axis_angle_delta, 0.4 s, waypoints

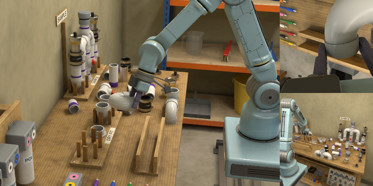R 512 180 193, 26 30 -92, 41 -90 -18, 50. Base. Camera 320 1596 903, 11 -90 -42, -99 -14 3

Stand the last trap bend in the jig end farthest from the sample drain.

position: 2.4 -0.1 3.3; rotation: -0.04 -0.68 0.73 26.1; gripper: 3.5
